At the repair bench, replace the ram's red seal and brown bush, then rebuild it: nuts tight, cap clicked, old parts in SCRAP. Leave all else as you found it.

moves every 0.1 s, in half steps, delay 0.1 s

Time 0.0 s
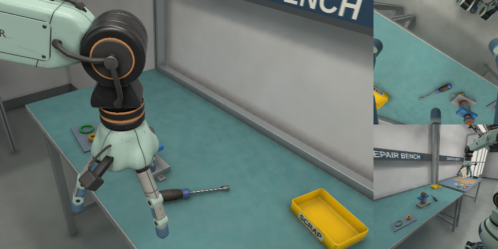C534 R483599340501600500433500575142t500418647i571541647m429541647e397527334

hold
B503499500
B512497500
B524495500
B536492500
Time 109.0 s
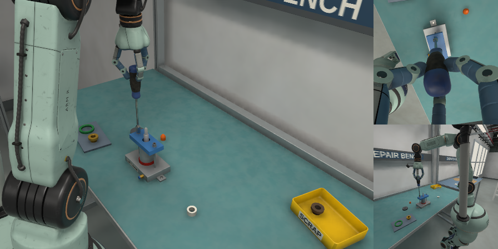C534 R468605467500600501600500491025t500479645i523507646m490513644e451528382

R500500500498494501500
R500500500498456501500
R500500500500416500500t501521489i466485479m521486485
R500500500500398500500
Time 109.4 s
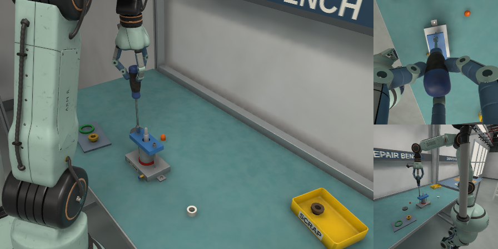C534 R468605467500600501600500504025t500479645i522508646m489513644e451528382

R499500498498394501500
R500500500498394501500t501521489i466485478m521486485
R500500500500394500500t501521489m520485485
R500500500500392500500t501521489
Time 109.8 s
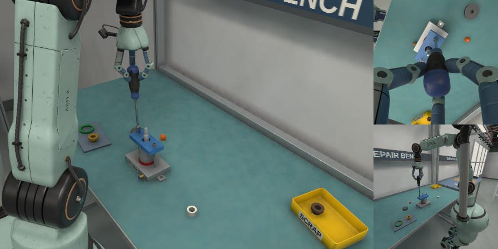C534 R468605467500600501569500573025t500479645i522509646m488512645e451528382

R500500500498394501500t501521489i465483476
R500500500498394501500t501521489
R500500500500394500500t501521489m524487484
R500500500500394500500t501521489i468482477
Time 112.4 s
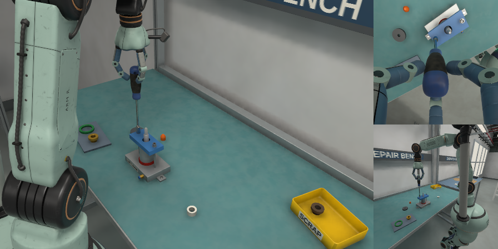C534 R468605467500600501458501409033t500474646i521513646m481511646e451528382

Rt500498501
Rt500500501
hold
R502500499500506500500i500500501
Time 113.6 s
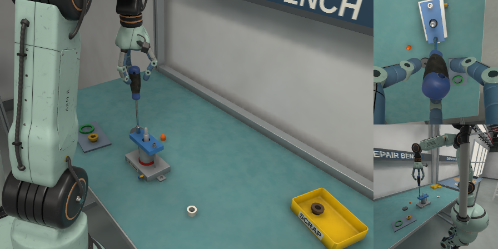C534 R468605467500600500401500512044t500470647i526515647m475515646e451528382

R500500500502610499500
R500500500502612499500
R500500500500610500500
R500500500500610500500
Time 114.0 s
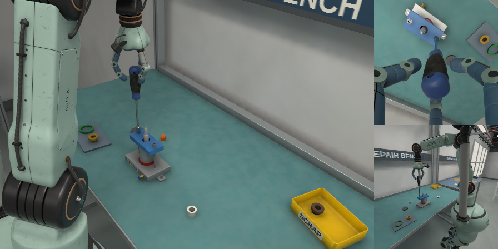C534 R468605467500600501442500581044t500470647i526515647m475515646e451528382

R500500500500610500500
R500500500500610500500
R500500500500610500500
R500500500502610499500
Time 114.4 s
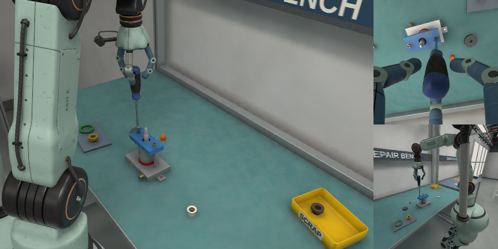C534 R468605467500600500520500598044t500470647i526515647m475515646e451528382

R500500500502612499500
R500500500500612500500
R500500500500610500500
R500500500500610500500
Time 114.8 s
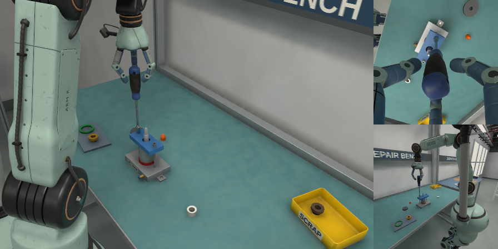C534 R468605467500600500586500552044t500470647i526515647m475515646e451528382

R500500500502610499500
R500500500502610499500
R500500500500610500500
R500500500500612500500
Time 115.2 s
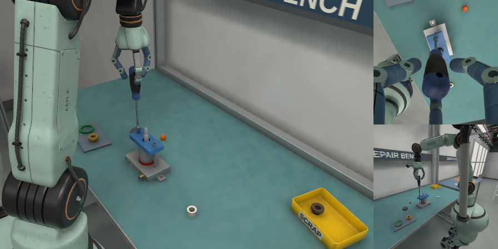C534 R468605467500600501596500472044t500470647i526515647m475515646e451528382

R500500500500610500500
R500500500500604500500
R500500500499564498500
hold
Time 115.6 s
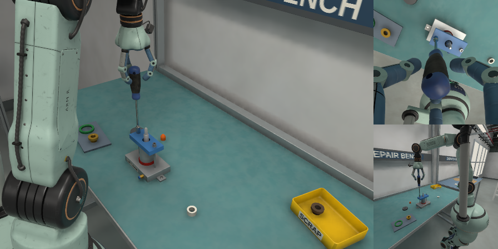C534 R468605467500600501555501416044t500470647i526515647m475515646e451528382

hold
hold
Rt500511500i495497500m504498500
hold
Rt500506500i495497500m504497500
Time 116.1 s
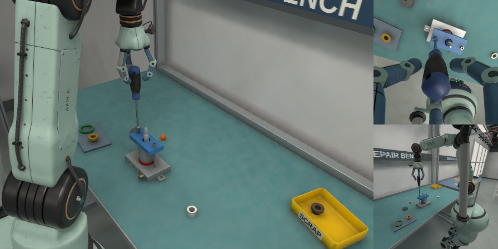C534 R468605467500600500547500412044t500470647i526515647m475515646e451528383

Rt500503500i495497500m504497500
Ri496497500m504497500
Rt500505498i495497497m505498498
Rt500512494i486492492m514493493
Rt500517491i480489488m519489489
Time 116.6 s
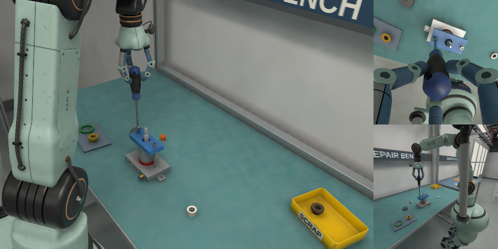C534 R468605467500600500547500412029t500479647i520511647m479512647e451528383

Rt500514494i482490491m517490491
Rt500514493i481489490m519489490
R500498500500476500500t500515493i479489489m520488489
R500498500500432500500
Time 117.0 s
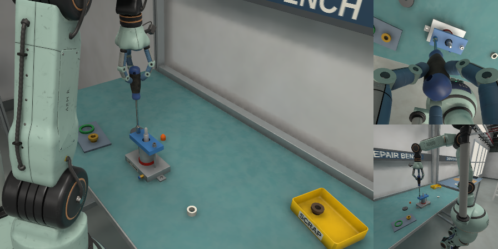C534 R468605467500600500547500412027t500481646i519511646m480511646e451528383

R500498500501402502500
R500498500501392502500i480489489m520489489
R502498499500388500500
R500498500500388500500
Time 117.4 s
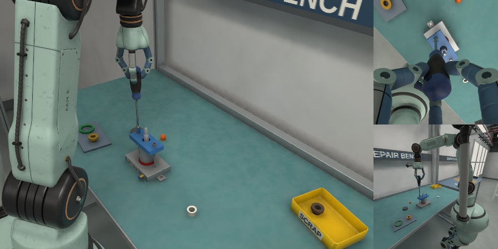C534 R468605467500600501590500456027t500481646i519511646m480511646e451528382

R500500500500390500500
R500500500500388500500
R499498498498390501500
R500498500498390501500
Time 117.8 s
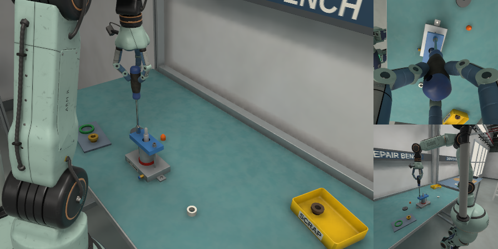C534 R468605467500600501589499546027t500481646i519511646m480511646e451528382

R500500500500390500500
R500500500500390500500
R500500500498390501500
R500500500498390501500
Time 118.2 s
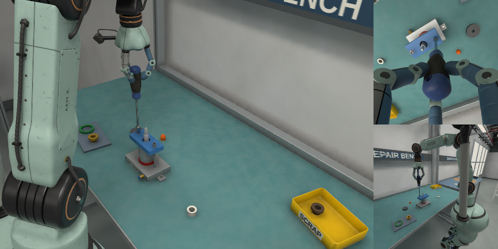C534 R468605467500600501526499597027t500481646i519511646m480511646e451528382

R500500500500390500500i481490490
R500500500500390500500
R500500500498388501500
R500500500498388501500
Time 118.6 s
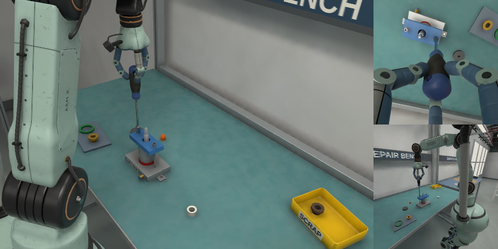C534 R468605467500600501447499585027t500481646i519511646m480511646e451528382

R500500500500390500500
R500500500500390500500
R500500500500388500500
R500500500500390500500
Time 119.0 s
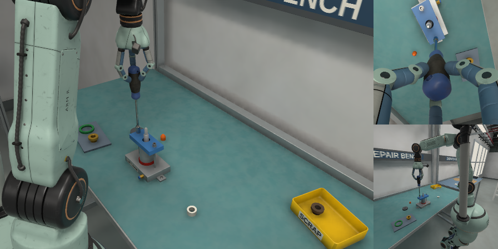C534 R468605467500600501402500518027t500481646i519511646m480511646e451528382

R500500500500390500500
R500500500500390500500
R500500500500388500500
R500500500500388500500
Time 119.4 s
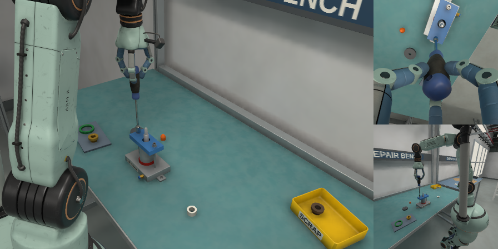C534 R468605467500600501420500440027t500481646i519511646m480511646e451528382

R500500500500414500500
R500500500500458500500
hold
hold
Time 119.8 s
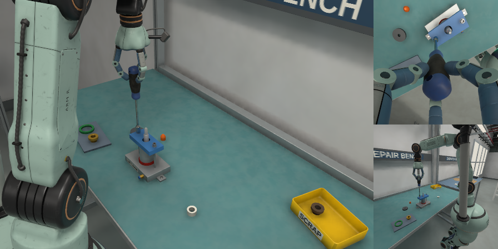C534 R468605467500600501458501409027t500481646i519511646m480511646e451528382

Rt500511495i485492493m516492492
Rt500504498i495497498m506497498
Rt500499500i501501500m499500500
Rt500497500i503502500m497501500
Rt500495500i504502500m496502500
Rt500490500i507504500m494504500
Rt500492500i504502500m496503500
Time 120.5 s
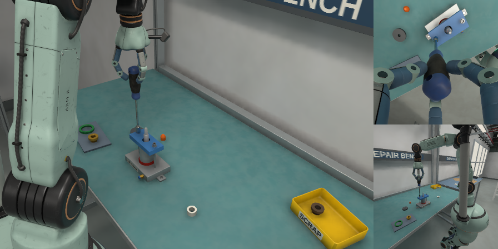C534 R468605467500600501458501409032t500479646i521512646m477512646e451528382

Rm499501500
hold
R500498500
R499498498499506498500
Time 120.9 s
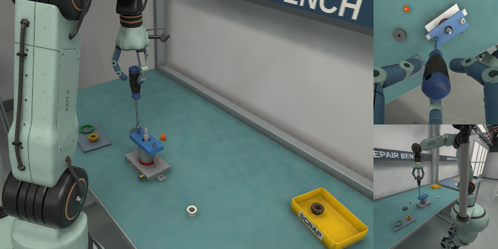C534 R468605467500600501458501409044t500470646i526515646m474515646e451528382

R499498498499546498500
R500500500500588500500
R501500502502606499500
R501500502502608499500
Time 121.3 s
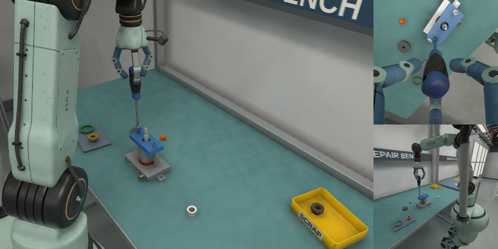C534 R468605467500600500424501435044t500470646i526515646m474515646e451528382

R500500500500610500500
R499500498500610500500
R500500500500612500500
R500500500502610499500
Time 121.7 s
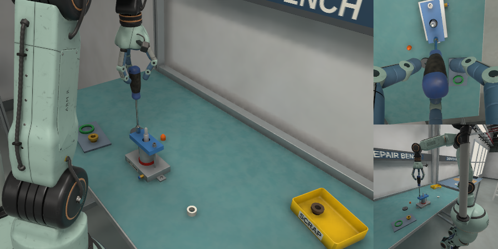C534 R468605467501600500401501512044t500470646i526515646m474515646e451528382

R500500500502610499500
R500500500500610500500
R500500500500610500500
R500500500500610500500
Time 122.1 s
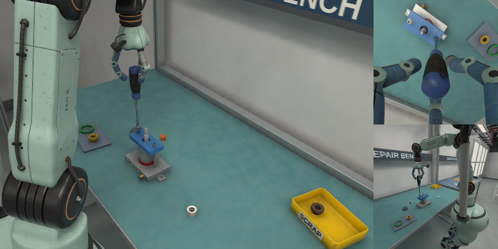C534 R468605467501600500442500581044t500470646i526515646m474515646e451528382

R500500500502610499500
R500500500502612499500
R500500500500610500500
R500500500500610500500
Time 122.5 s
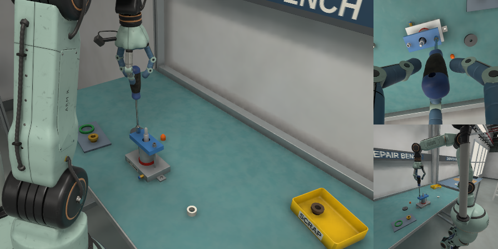C534 R468605467501600500520499598044t500470646i526515646m474515646e451528382

R500500500502610499500
R500500500502610499500
R500500500502612499500
R500500500502610499500
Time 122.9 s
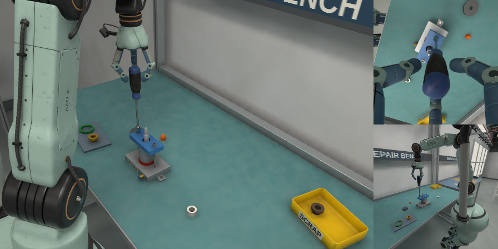C534 R468605467501600500586499552044t500470646i526515646m474515646e451528382

R500500500502610499500
R500500500500610500500
R500500500500610500500
R500500500502610499500
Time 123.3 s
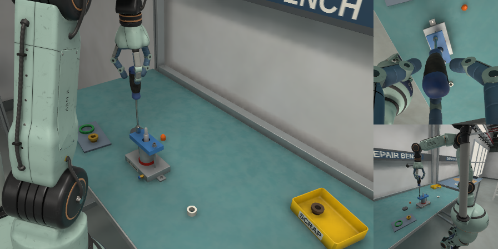C534 R468605467501600500596500472044t500470646i526515646m474515646e451528382

R500500500502610499500
R500500500502602499500
R500500500500566500500
R500500500500524500500
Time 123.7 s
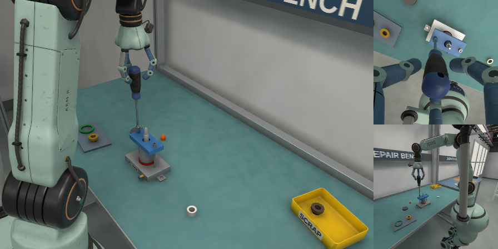C534 R468605467501600501550500414044t500470646i526515646m474515646e451528382

hold
hold
Rt500505500i495497500m504498500
Rt500502500i498499500m502499500
Rt500509497i487493495m513493495
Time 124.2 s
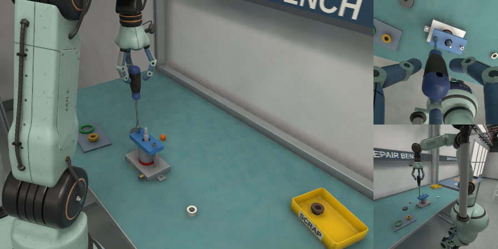C534 R468605467501600501546500411042t500471646i525514646m475514646e451528382

Rt500504500i496498500m504498500
hold
Rt500503499i495497498m504498498
Rt500513494i482489490m517490490
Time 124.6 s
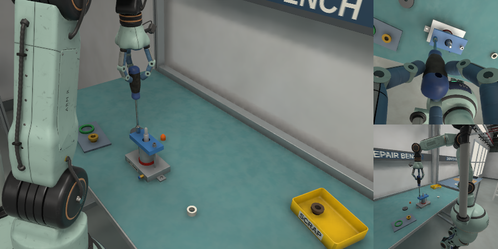C534 R468605467501600501546500411031t500476646i519511646m480511645e451528382

Rt500521489i473484481m527484482
Rt500521489i473484482
hold
R500498500500492500500
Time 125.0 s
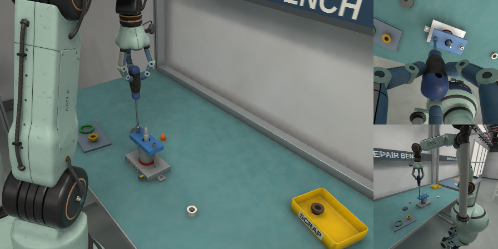C534 R468605467501600501546500411026t500477645i518510645m482510644e451528382

R500498500500454500500
R500500500498412501500
R500500500498394501500
R500500500500392500500
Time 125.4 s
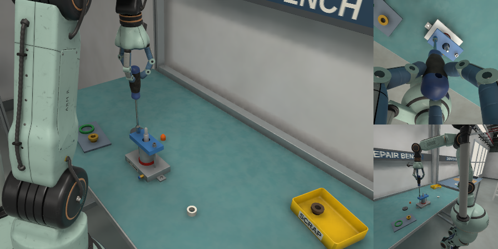C534 R468605467501600500580500440026t500478645i517511645m482510644e451528382

R500500500500390500500
R499500498498388501500
R500500500498390501500m526487484
R500500500498390501500
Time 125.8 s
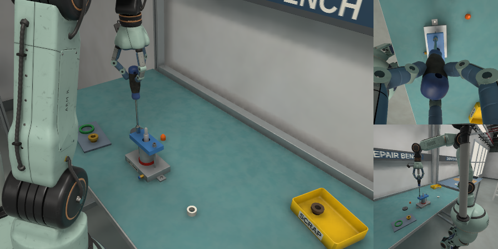C534 R468605467501600501598499518026t500478645i517511645m482510644e451528382

R500500500498392501500
R500500500498390501500
R502500499500390500500
R502500499500388500500
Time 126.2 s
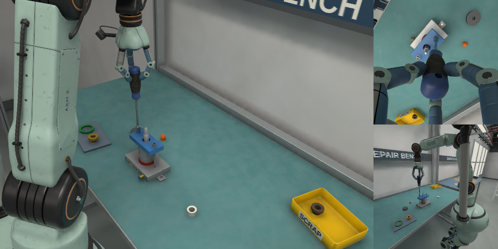C534 R468605467500600500554499584026t500478645i517511645m482510644e451528382

R500500500498390501500
R500500500498390501500
R500500500498390501500i475483482m526487484
R500500500500390500500
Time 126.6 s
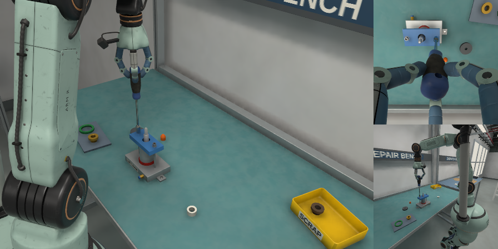C534 R468605467500600501485499599026t500478645i517511645m482510644e451528382

R500500500500388500500
R500500500499390498500
R500500500499390498500
R500500500498390501500
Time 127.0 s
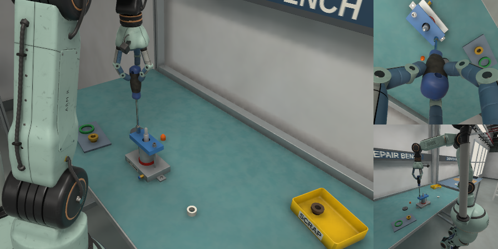C534 R468605467501600501412500547026t500478645i518510645m483510644e451528382

R500500500498390501500
R500500500500388500500
R500500500500390500500
R500500500500390500500
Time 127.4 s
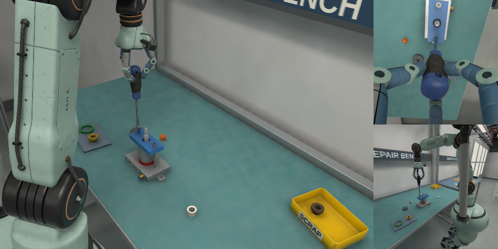C534 R468605467500600501406500467026t500478645i518510645m483510644e451528382

R500500500500390500500
R500500500500398500500
R500500500500434500500
hold
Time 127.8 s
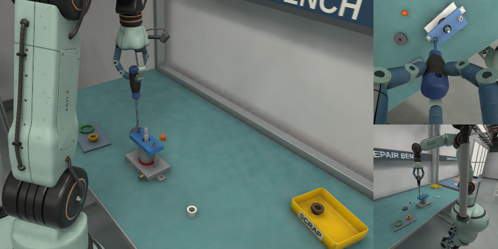C534 R468605467500600501454501411026t500478645i518510645m483510644e451528382

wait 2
Rt500511496i486491493m513493494
Rt500501500i499500500m501500500
Rt500498500i502501500m498501500
Rt500497500i503501500m497502500
hold
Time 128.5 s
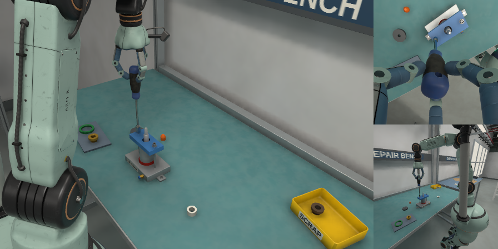C534 R468605467500600501458501409030t500476645i520511645m481511645e451528382

hold
Ri502502500m498501500
Rt500498501i503502501m497502501
Rt500497501i503502501m496502502
R500498500i503502501
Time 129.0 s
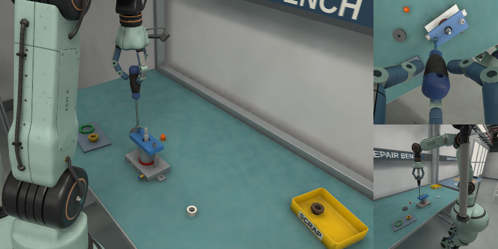C534 R468605467500600501458501409036t500473645i523513645m478513645e451528382

R500498500498524501500m497501501
R500498500500568500500t500499500
R501500502500598500500m499501500
R500500500500608500500
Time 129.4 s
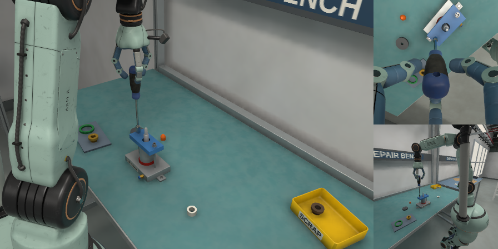C534 R468605467500600500431500428043t500471646i525515646m474514647e451528382

R500500500499610498500
R500500500501610497500
R500500500502610499500
R500500500500610500500
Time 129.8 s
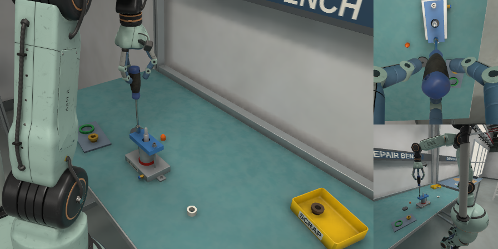C534 R468605467501600500400501502043t500471646i525515646m474515646e451528382

R500500500500610500500
R500500500500612500500
R500500500500612500500
R500500500500610500500
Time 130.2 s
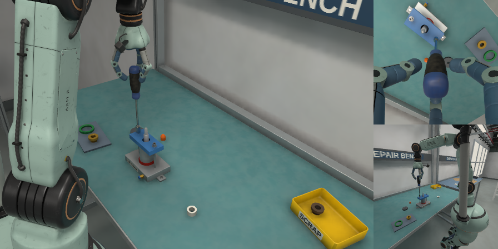C534 R468605467500600500434500575043t500471646i525515646m474515646e451528382

R500500500501610497500
R500500500501610497500
R500500500500610500500
R500500500500610500500
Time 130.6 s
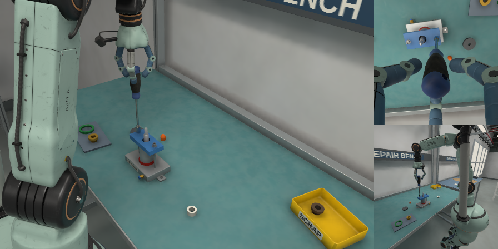C534 R468605467501600500510500600043t500471646i525515646m474515646e451528382

R501500502502610499500
R500500500502612499500
R500500500502612499500
R500500500500610500500
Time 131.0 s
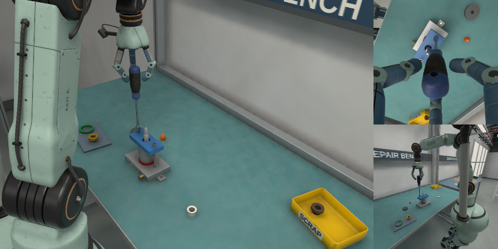C534 R468605467500600500580500560043t500471646i525515646m474515646e451528382

R500500500500610500500
R500500500502610499500
R500500500501610497500
R500500500500610500500
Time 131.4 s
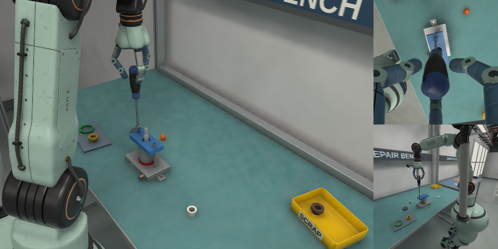C534 R468605467500600500600500493043t500471646i525515646m474515646e451528382

R500500500500610500500
R500500500502610499500
R500500500501586497500
R500500500500542500500
